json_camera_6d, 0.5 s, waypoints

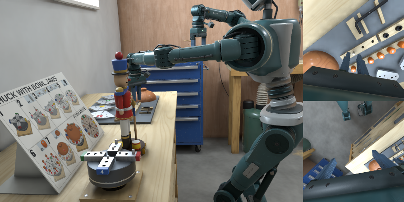R 261 -280 1431, 6 96 26, -59 24 -77, 110. L -79 -16 1384, 6 96 27, -79 21 -58, 20. Base. Camera 403, -6 -96 -26
{"right": {"position": [0.261, -0.280, 1.431], "rotation": [0.805, 0.110, -0.583, -0.591, 0.243, -0.769], "gripper": 0.110}, "left": {"position": [-0.079, -0.016, 1.384], "rotation": [0.614, 0.176, -0.769, -0.787, 0.207, -0.581], "gripper": 0.020}, "base": [0.000, 0.000, 0.000]}

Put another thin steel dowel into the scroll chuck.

{"right": {"position": [0.262, -0.280, 1.431], "rotation": [0.805, 0.110, -0.583, -0.591, 0.243, -0.769], "gripper": 0.110}, "left": {"position": [-0.078, 0.006, 1.389], "rotation": [0.615, 0.177, -0.769, -0.787, 0.206, -0.582], "gripper": 0.020}, "base": [0.000, 0.000, 0.000]}
